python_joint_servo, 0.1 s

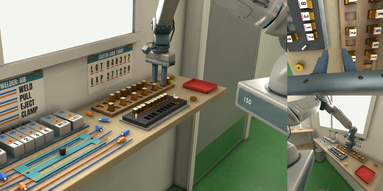R joints 32 58 -48 102 58 49 42, 274 -470 833, 0 0 -100, 48 -88 0, 29. Torso joints 547. Base. Camera 930 763 1329, -40 -84 -37, -91 42 3
arm.servo_j([0.552, 1.020, -0.842, 1.780, 1.017, 0.850, 0.741])
arm.gripper.move(0.029)
torso.move(0.547)
base.move(0.000, 0.000, 0.000)

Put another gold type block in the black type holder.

arm.servo_j([0.641, 1.132, -0.861, 1.529, 0.998, 0.964, 0.821])
